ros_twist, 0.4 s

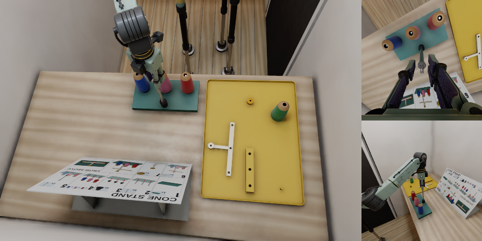R 726 -245 222, 1 0 -100, 57 82 1, 28. Base. Camera 1160 -118 938, -36 -7 -93, 8 99 -11

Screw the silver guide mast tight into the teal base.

twist: {linear: {x: 0.001, y: 0.000, z: -0.001}, angular: {x: 0.00, y: 0.00, z: 1.95}}
gripper: {position: 0.028}
cmd_vel: {linear: {x: 0.000, y: 0.000}, angular: {z: 0.000}}
